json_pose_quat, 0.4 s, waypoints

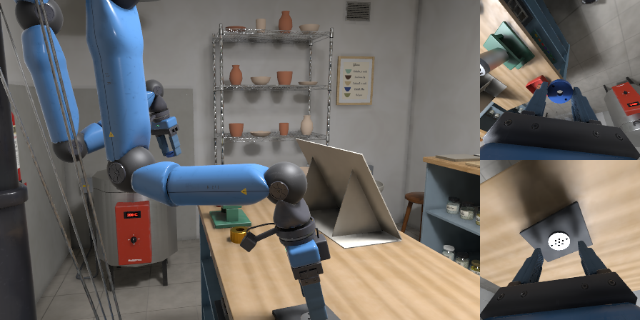R 246 -566 55, 18 -17 -97, 70 71 1, 68. L 467 184 228, 28 -2 -96, -20 98 -8, 46. Base. Camera -271 -897 414, 70 70 -17, 70 -71 -1
{"right": {"position": [0.246, -0.566, 0.055], "rotation": [0.116, 0.378, 0.917, -0.044], "gripper": 0.068}, "left": {"position": [0.467, 0.184, 0.228], "rotation": [0.141, -0.104, 0.984, -0.027], "gripper": 0.046}, "base": [0.000, 0.000, 0.000]}

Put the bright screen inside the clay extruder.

{"right": {"position": [0.246, -0.568, 0.050], "rotation": [0.100, 0.589, 0.798, -0.073]}, "left": {"gripper": 0.036}}
